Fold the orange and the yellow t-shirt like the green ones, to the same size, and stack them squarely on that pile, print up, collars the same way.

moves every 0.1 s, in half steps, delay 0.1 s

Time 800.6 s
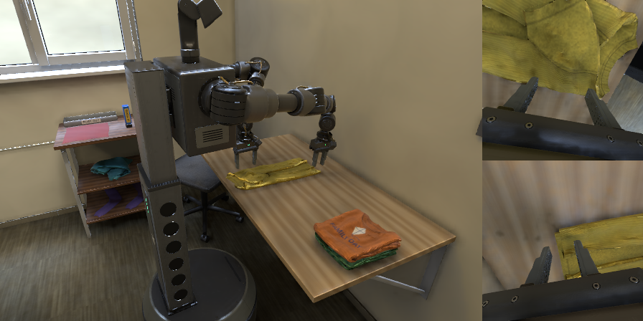C527 R587670572491600500411492455038e561579525 L502667568501600498411500455078e515567621

L511472520
L506484511497500499500
hold
hold
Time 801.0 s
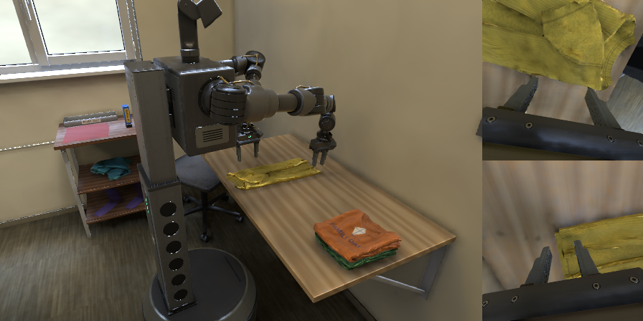C527 R587670572491600500411492455038e561579525 L504661573503600494411500455078e511562629

hold
hold
R494496494500500500540 L498500501497500499503
R486490488500500500540
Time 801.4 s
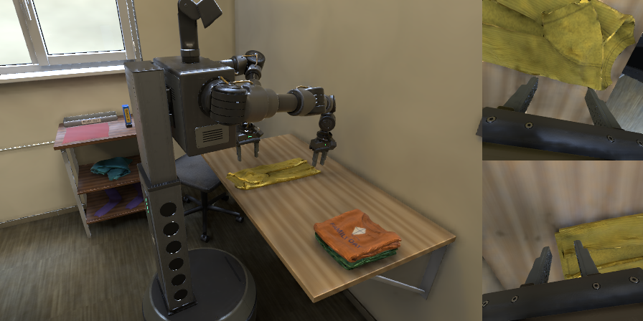C527 R587670572491600500411492455038e561579525 L504661572503600494411500455078e511562629

R477480482502500499540 L497500499497500499500
R469474476502502499539e544470435 L496500495497502499500
R462468468504502499500e547458430 L494500496495502497500
R453470465504502499500e539464433 L495500497495502497500
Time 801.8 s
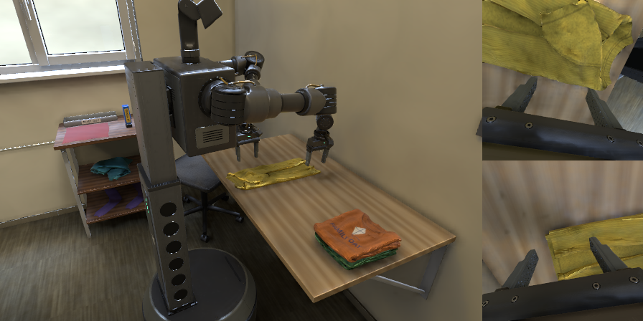C527 R582666568492600501411493456093e568575515 L503661572504600492410500456081e511562631

R447474465504502499500e532476441 L495500497495500497500
R443482466503502501500 L494504496495502497500
R441488468503502501500 L494502496
R438496470504502501500 L495502497497502499500
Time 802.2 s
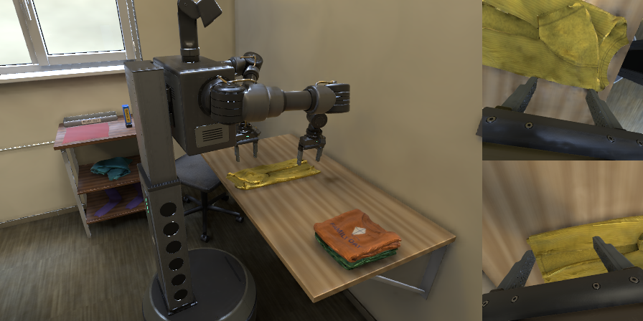C527 R572661561493600504410495457096e575570503 L502661571505599488410500457081e509564633

R431500470504502499500 L495502497495502497500
R427502469504502499500 L495502497
R421500471504502501500 L494504496496502499500
R419502469504502501500e504508486 L496506495497502497500
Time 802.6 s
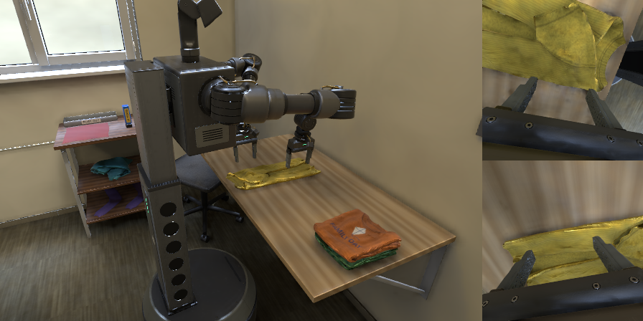C527 R557661554494600507409497458096e578572495 L501662571506599486409500458081e508566635

R417504470504502501500e502492499 L498508492497502497500
R417502472504502501500e499490509 L498508492497502497500
R418502474504502501500e494504514 L498510492496502499500
R423504476e493510519 L498514492497502499500
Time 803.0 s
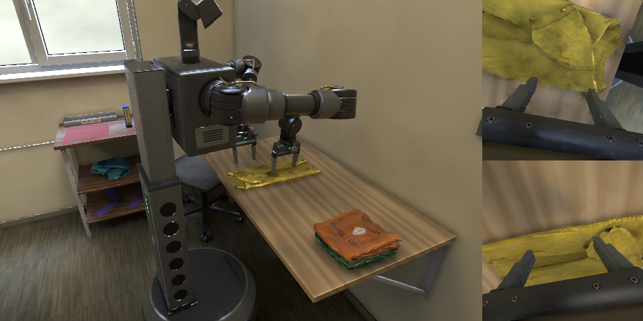C527 R541661548494599511408499460096e578572494 L501663569508598483409500459081e507569636

R429506477502500499500 L498516492497502499500
R434506479502500499500 L499516492497502499500
R439508482 L500518494
R445512486501502502500e484506537 L500518494e503512495
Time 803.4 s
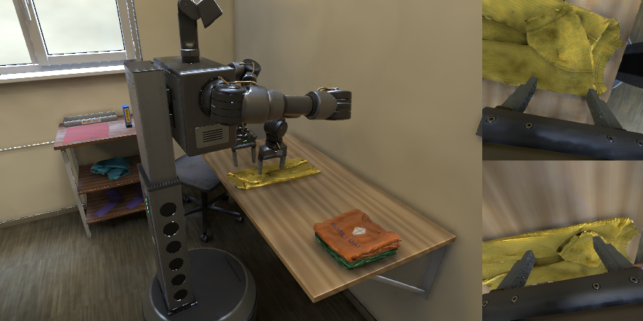C527 R527662544495599513408500460096e576575499 L501666568508598481408500461081e506573636

R452524488e481502540 L500520494
R456536489e480518536 L500524494
R465542490 L500526494
R477540493 L501524496
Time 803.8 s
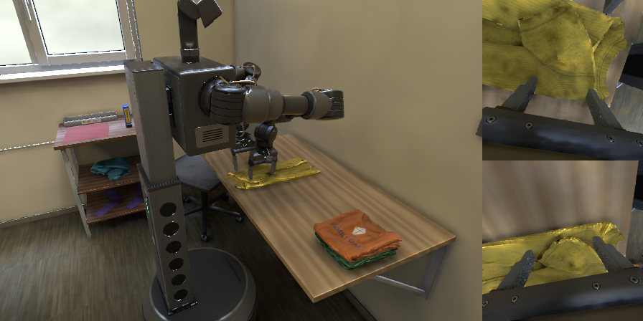C527 R517668541494599513408500461096e573577507 L500671566508598481408500461081e507576635

R489536497 L500522500
R495534497 L498520501
R497528499 L500516500
R500524500 L500514500
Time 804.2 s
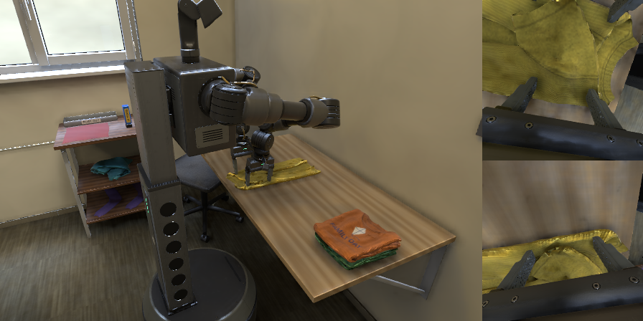C527 R515675540494599513408500461096e571585508 L501675566508598481408500461081e506581635

R500516500 L500510500
R500512500 L500508500500500500497
R500506500 L499504503
L497502505
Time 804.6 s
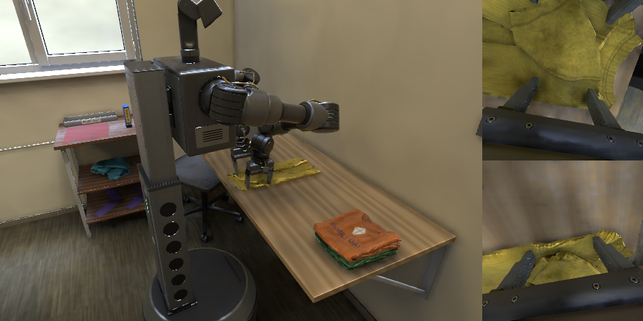C527 R514678540494599513408500461095e570588507 L501677566508598481408500461078e505583636

L496500508
L495500510
L495500512
L495500512500500500503
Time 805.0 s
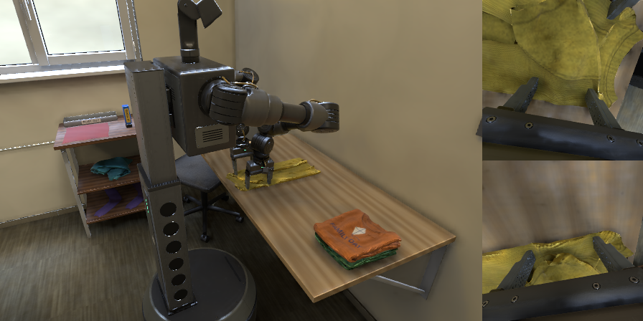C527 R514678540494599513408500461095e570588507 L500677568508598481408500461078e503583638

L494500513
L494500513
L494500513
L495500512500500500497
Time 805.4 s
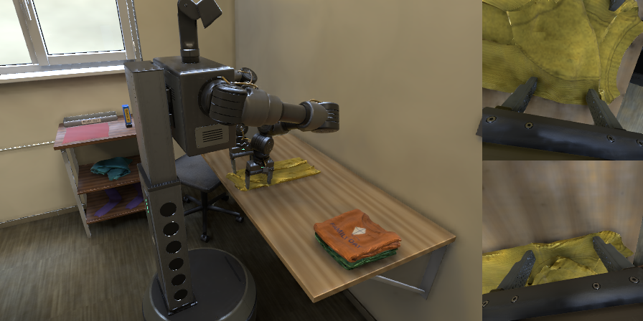C527 R514678540494599513408500461095e570588507 L499677570508598481408500461081e502583640

L497500511
L498502507
hold
L498500501
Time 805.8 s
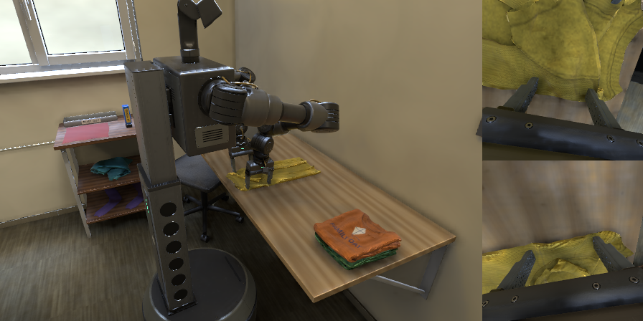C527 R514678540494599513408500461095e570588507 L498677572509598481408500461078e500583642

hold
hold
L501500502500500500503
hold
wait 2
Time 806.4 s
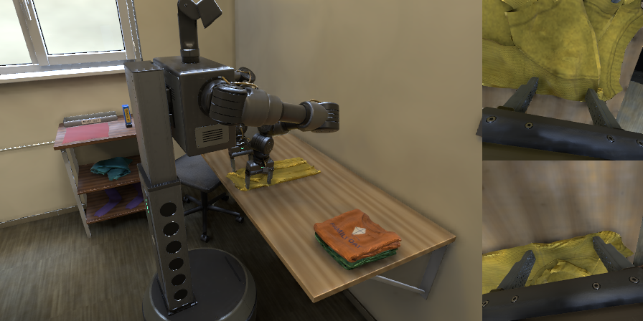C527 R514678540494599513408500461095e570588507 L498677572509598481408500461079e500583642

L500502500500500500497
hold
L500500500
R500498500 L500496500
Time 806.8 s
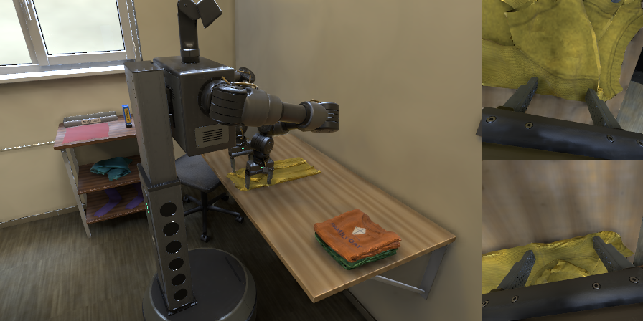C527 R514678540494599513408500461095e570588507 L498678572509598481408501461078e499584642

R500492500 L500490500
R500484500 L500482500
R502474499 L502476499
R505464503 L507468502500500500503
